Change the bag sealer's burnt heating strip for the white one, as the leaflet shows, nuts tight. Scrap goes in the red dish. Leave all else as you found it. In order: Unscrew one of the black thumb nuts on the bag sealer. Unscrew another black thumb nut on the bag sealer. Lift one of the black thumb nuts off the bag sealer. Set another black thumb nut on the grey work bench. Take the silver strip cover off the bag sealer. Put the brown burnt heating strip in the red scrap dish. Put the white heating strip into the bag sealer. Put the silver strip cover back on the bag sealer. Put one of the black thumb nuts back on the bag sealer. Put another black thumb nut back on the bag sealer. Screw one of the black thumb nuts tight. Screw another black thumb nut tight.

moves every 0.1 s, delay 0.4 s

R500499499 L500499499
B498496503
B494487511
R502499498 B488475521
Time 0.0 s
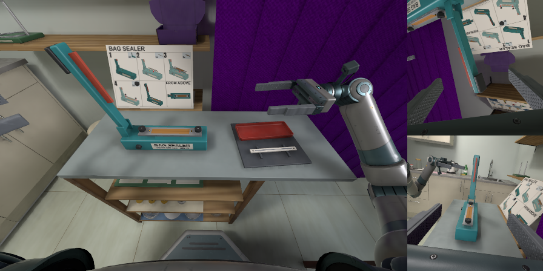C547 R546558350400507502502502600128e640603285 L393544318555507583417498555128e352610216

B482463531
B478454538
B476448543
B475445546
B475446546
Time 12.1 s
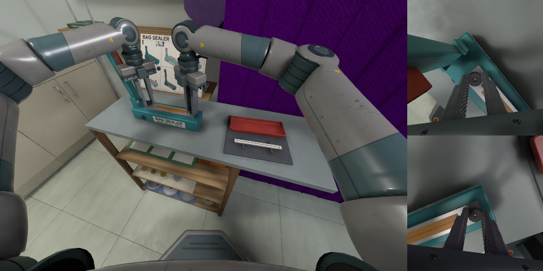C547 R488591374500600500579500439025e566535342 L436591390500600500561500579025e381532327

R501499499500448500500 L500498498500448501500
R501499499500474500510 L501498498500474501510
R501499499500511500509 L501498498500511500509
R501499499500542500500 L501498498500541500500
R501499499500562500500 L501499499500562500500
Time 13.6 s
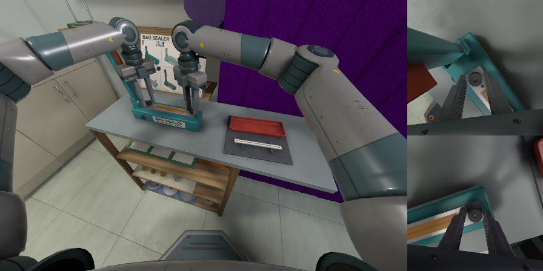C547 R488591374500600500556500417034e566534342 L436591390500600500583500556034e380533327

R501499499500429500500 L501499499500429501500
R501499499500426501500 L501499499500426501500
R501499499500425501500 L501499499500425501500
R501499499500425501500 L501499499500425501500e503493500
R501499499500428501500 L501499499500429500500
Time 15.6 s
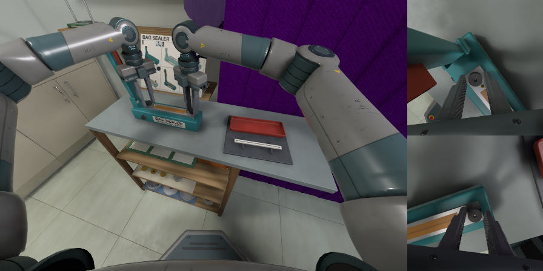C547 R488591374500600500556500417034e566534342 L436591390500600500583500556034e380533327

R501499499500429500500 L501498499500429501500
R501499499500426500500 L501498499500426501500
R501499499500425500500 L501498499500425501500e504493501
R501500499500425500500 L501498499500425501500
R501500499500429500500 L501498499500428501500
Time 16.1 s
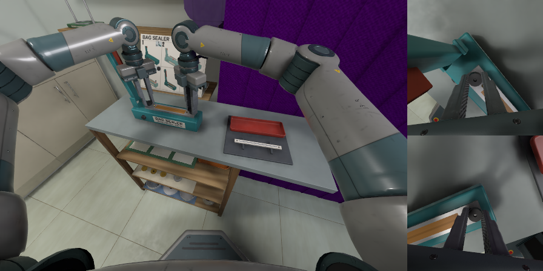C547 R488591374500600500579500439025e566535342 L436591390500600500561500579025e380532327

R501500499500448500500 L501499498500448500500
R501500499500470500500 L501499498500470500500
hold
hold
hold
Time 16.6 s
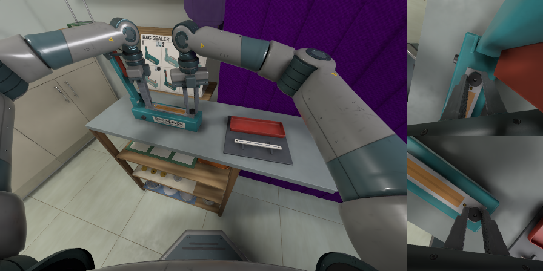C547 R488591374500600500594500535025e566537342 L436591390500600500465500594025e381530326

hold
hold
R501500499500524500510 L501498498500524500510
R501499499500547500509 L501498498500547500509
R501499499500565500500 L501498499500566500500e502504502
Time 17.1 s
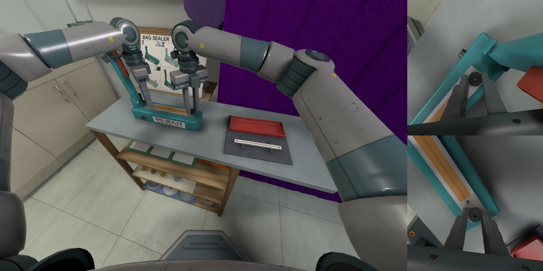C547 R488591374500600500586500551025e566537342 L436591390500600500449500586025e381530326

R501498499500572500500 L500499499500572500500
R501499499500574500500 L500499499500574500500
R501499499500575500500 L501499499500575500500
R501499499500575500500 L501499499499575500500
R501499499500572500500 L501499499499572500500
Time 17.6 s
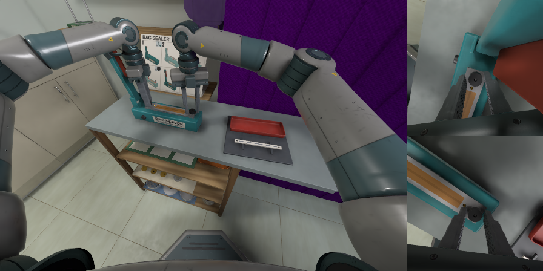C547 R488591374500600500600500494034e566536342 L436590390500600500506500600034e381531326

R501499499500552500500 L501499499500552500500
R501499499500526500466 L501499499500526500466
R501499499500489500500 L501499499500489500500e502498501
R501499499500458500500 L501499499500458501500
R501499499500438500500 L501499499500438501500
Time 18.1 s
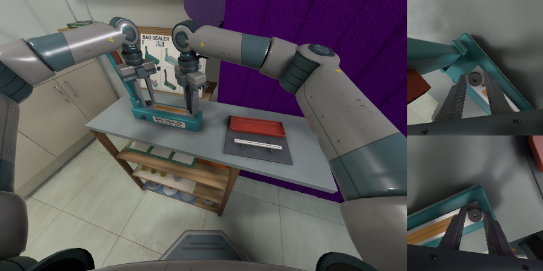C547 R488591374500600500551500414034e566534342 L436590390500600499586500550034e381534327

R501499499500429500500 L501499499500429501500
R501499499500426500500 L501499499500426501500e503494500
R501499499500425500500 L501499499500425501500
R501499499500425500500 L501499499500425501500
R501499499500429501500 L501499499500429501500
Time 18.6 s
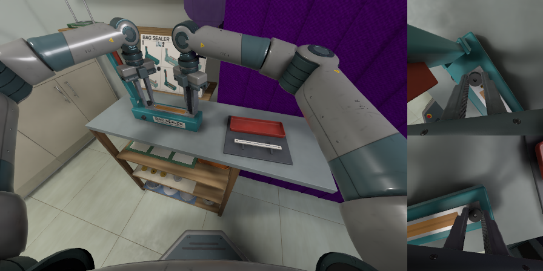C547 R488591374500600500585500447025e566535342 L436591390500600500553500585025e381533327

R501499499500448501500 L501499498500448501500
R501499499500474501510 L501499498500474500510
R501499499500511501509 L501499498500511500509
R501499499500542500500 L501498499500541500500
R501499499500562500500 L500498499500562500500e502505503
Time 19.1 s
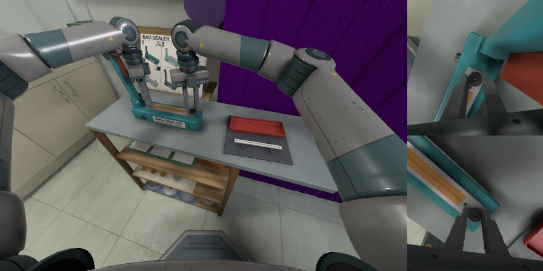C547 R488590374500600500591500541025e565537342 L436590390500600500460500591025e381530326

R501499499500571500500 L500498499500571500500
R501499499500574500500 L500499499500574500500
R501499498500575500500 L501499499500575500500
R501499499500575500500 L501499499500575500500e503504503
R500499499500571500500 L501499499500571500500
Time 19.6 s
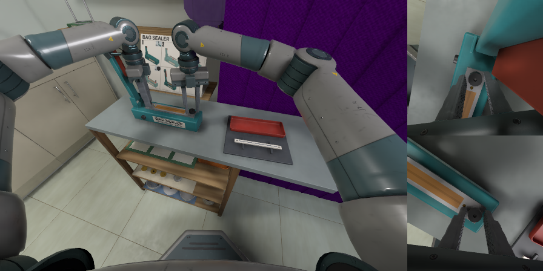C547 R488591374500600500600500494034e566536342 L436590390500600500506500600034e381531327

R501499499500552500500 L501499499500552500500
R501499498500526500466 L501499499500526500466
R501499498500489500500 L501499499500489500500
R501499499500458500500 L501498499500458501500
R501499499500438500500 L501498499500438501500
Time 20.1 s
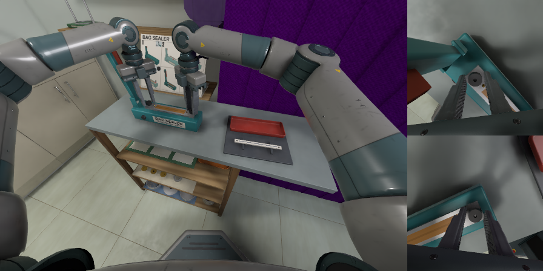C547 R488591374500600500551500414034e566534342 L436590390500600500586500551034e380533327

R501499499500429500500 L501498499500429501500
R501499499500426500500 L501499499500426501500e503493500
R501499499500425500500 L501499499500425501500
R501499499500425500500 L501499499500425501500
R501499499500428500500 L501499499500429501500
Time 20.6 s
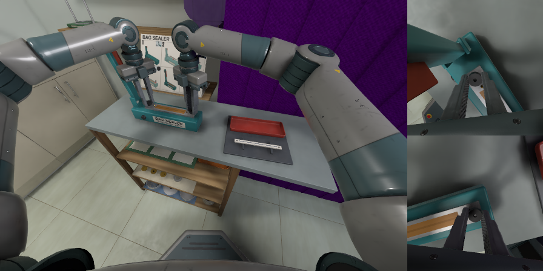C547 R488591374500600500585500447025e566535342 L436591390500600500553500585025e381533327

R501499499500448500500 L501499498500448500500
R501499499500474500510 L501499498500474500510
R501499499500511500509 L501499498500511500509
R501499499500542500500 L501498499500542500500
R501499499500562500500 L500498499500562500500e502503502
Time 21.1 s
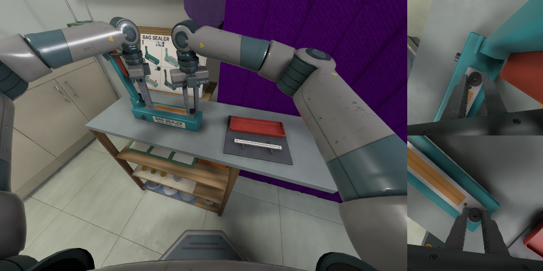C547 R488591374500600500591500541025e566537342 L436590390500600500459500591025e381530326

R501499499500571500500 L500498499500571500500
R501499499500574500500 L500498499500574500500
R501499499500575500500 L501499499500575500500
R501499499500575500500 L501499499500575500500
R501499499500571500500e499500500 L501500499499571500500
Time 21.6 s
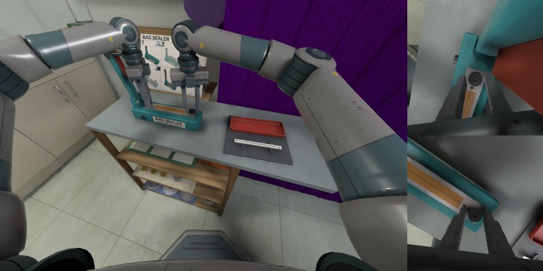C547 R488591374500600500600500494034e566536342 L436590390500600500506500600034e381531326

R501499498500552500500 L501499499500552500500
R501499498500526500466 L501499499500526500466
R501499499500489500500 L501498499500489501500
R501499499500458500500 L501498499500458501500e503496501
R501499499500438500500 L501498499500438501500
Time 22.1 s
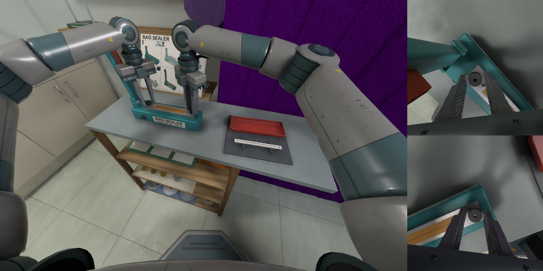C547 R488591374500600500551500414034e566535342 L436590390500600500586500550034e381533327

R501499499500429500500 L501498499500429501500
R501499499500426500500 L501498499500426501500
R501499499500425500500 L501498499500425501500e503493500
R501499499500425500500 L501499499500425501500
R501499499500429500500 L501499499500428501500
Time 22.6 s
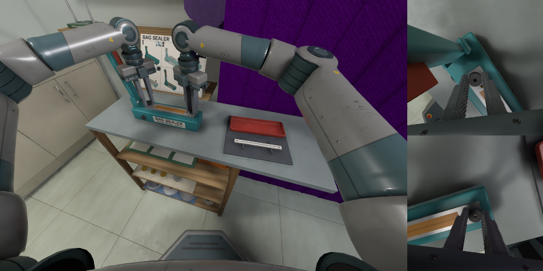C547 R488591374500600500585500447025e566536342 L436591390500600500553500585025e381532327

R501499499500448500500 L501498498500448501500
R501498499500474501510 L501498498500474500510
R501498499500511500509 L501498498500511500509
R501499499500541500500 L501499499500541500500
R501499499500562500500 L501499499500562500500e502504502
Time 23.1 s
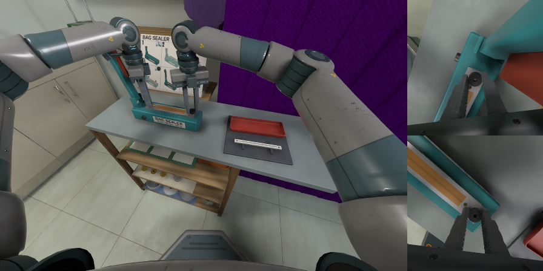C547 R488591374500600500591500541025e565538342 L436591390500600500459500591025e381530326

R501499499500571500500 L500499499500571500500
R501499499500574500500 L500498499500574500500
R501499498500575500500 L501498499500575500500
R501499498500575500500 L501499499500575500500
R501499499500571500500 L501500499500571500500
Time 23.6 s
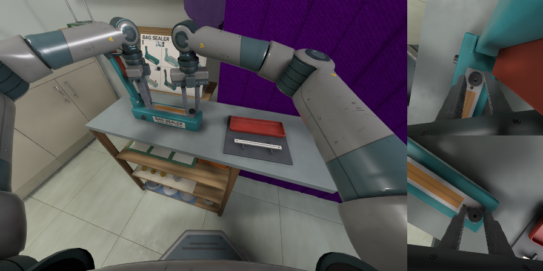C547 R488591374500600500600500494034e566537342 L436590390500600500506500600034e381531326

R501499499500552500500 L501499499500552500500
R501499499500530500500 L501499499500530500500
hold
R501499499
hold
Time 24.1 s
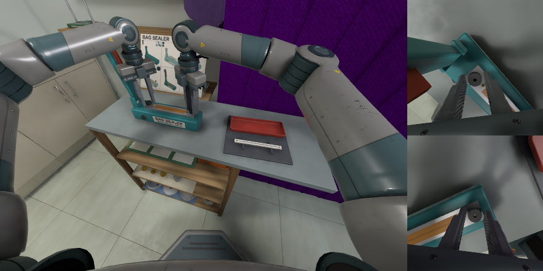C547 R488591374500600500551500414034e566535342 L436590390500600500586500551034e380534327

hold
hold
R501499499500476500466 L500499499500476501466e503496501
R501499499500453500500 L501499499500453501500
R501499499500435500500 L501498499500435501500
R501499499500428500500 L501498499500428500500
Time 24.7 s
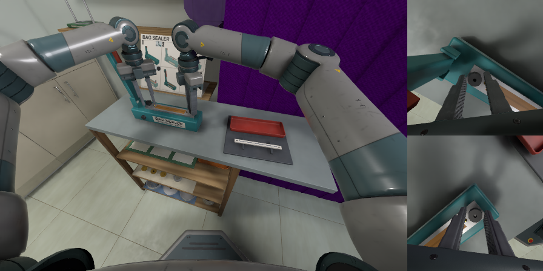C547 R488591374500600500541500409034e566534342 L436590390500600500591500541034e380534327

R501499499500426500500 L501498499500426501500
R501499499500425500500 L501498499500425501500e504492501
R501499499500425500500 L501498499500425501500
R501499499500429500500 L501498499500429501500
R501499499500448501500 L501498498500448501500
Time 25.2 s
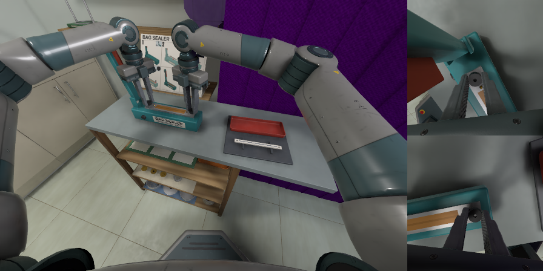C547 R488590374500600500590500456025e566536342 L436590390500600500544500590025e381532327

R501499499500474500510 L501498498500474501510
R501499499500511500509 L501498498500511500509
R501499498500541500500 L501498499500542500500
R501499498500562500500 L500499499500562500500
R501499499500571500500 L500499499500571500500
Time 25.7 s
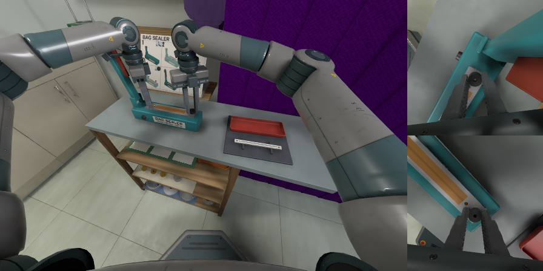C547 R488591374500600500589500545028e566538342 L436591390500600500456500590026e381530326

R501499499500574500500 L500499499500574500500e502506503
R501499499500575500500 L501499499500575500500
R501499499500575500500 L501499499500575500500
R501499499500571500500 L501499499500571500500
R501499499500552500500 L501499499500552500500
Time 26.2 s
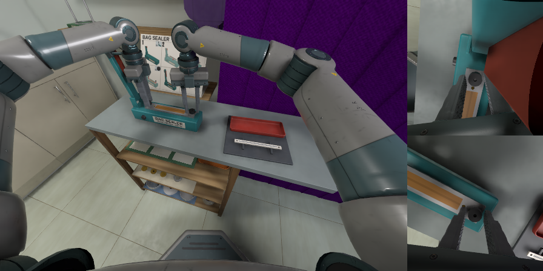C547 R488591374500600500599500484034e566536342 L436590390500600500517500599034e381532327

R501498499500526500466 L501499499500526500466
R501499499500489500500 L501499499500489501500e504497502
R501499499500458500500 L501499499500458501500
R501499499500438500500 L501499499500438501500
R501499499500429500500 L501499499500429500500
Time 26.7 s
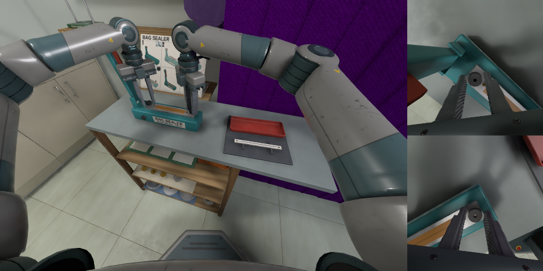C547 R488591374500600500547500412034e566534342 L436590390500600500588500547034e380534327

R501499499500426501500 L501499499500426500500
R501499499500425501500 L501499499500425501500e503494500
R501499499500425501500 L501499499500425501500
R501499499501429501500 L501499499500428501500
R501499499501448501500 L501499498500448500500
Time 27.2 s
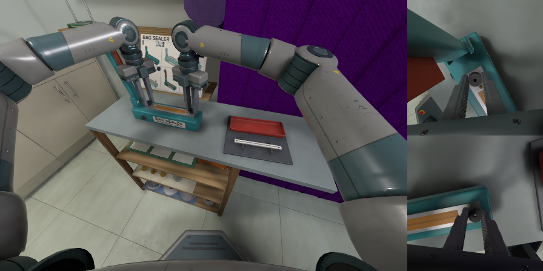C547 R488591374500600500590500456025e566536342 L436590390500600500544500590025e380532327

R501499499500474501510 L501499498500474500510
R501499499500511501509 L501499498500511500509
R501499499500542500500 L501499499500541500500
R501499499500562500500 L501498499500562500500e502503502
R500499498500571500500 L500498499500571500500
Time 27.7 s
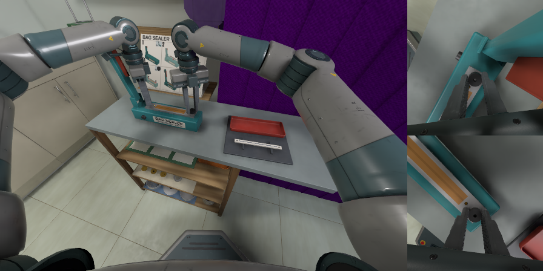C547 R488590374500600500589500545028e566537342 L436590390500600500456500590025e381530326

R500499498500574500500 L500498499500574500500
R501499499500575500500 L501499499500575500500
R501499499500575500500 L501499499499575500500
R501499499500571500500 L501499499499571500500
R501498499500552500500 L501499499500552500500
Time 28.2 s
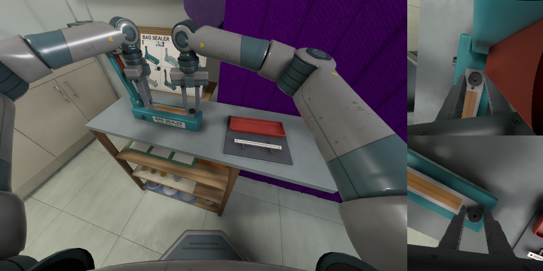C547 R488590374500600500599500484034e566536342 L436590390500600500517500599034e380531326

R501498499500526500466 L501499499500526500466
R501499499500489500500 L501499499500489500500e502498501
R501499499500458500500 L501499499500458501500
R501499499500438500500 L501499499500438501500
R501499499500429500500 L501499499500429501500
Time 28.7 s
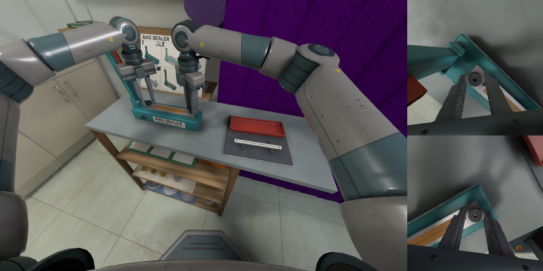C547 R488590374500600500547500412034e566534342 L436590390500600500588500547034e380534327

R501499499500426500500 L501499499500426501500
R501500499500425500500 L501499499500425501500e503494500
R501500499500425500500 L501499499500425501500
R501500499500428500500 L501499499500429501500
R501500499500448500500 L501499498500448501500
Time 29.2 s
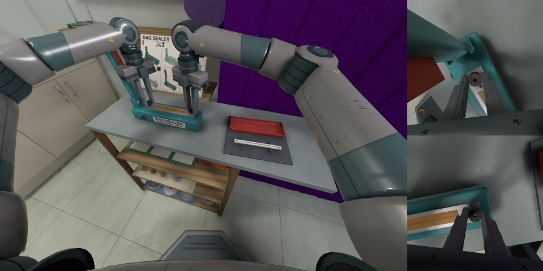C547 R488591374500600500590500456025e566536342 L436590390500600500544500590025e381532327

R501499499500474500510 L501499498500474500510
R501499499500511501509 L501499498500511500509
R501499499500541500500 L501499499500542500500
R501499499500562500500 L500498499500562500500e502505503
R501499499500571500500 L500498499500571500500
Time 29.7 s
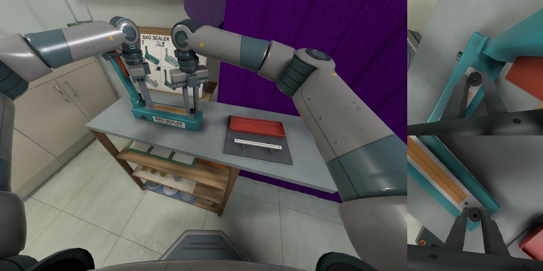C547 R488590374500600500589500545025e565537342 L436590390500600500456500590025e381530326

R501499499500574500500 L500498499500574500500
R501499499500575500500 L501499499500575500500
R501499499500575500500 L501499499500575500500e503504503
R501499499500572500500 L501499499500571500500
R501499499500552500500 L501499499500552500500
